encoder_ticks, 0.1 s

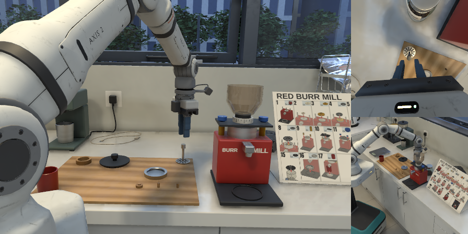R joints -45 48 73 0 58 44, 524 471 918, 0 1 -100, 2 -100 -1, 27. Torso joints 496. Base. Camera 154 -308 1158, 39 90 -21, 92 -39 2
1532,2598,2883,2051,2704,2547,27,496,0,0,2048

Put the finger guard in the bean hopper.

1530,2609,2887,2051,2690,2549,27,496,0,0,2048
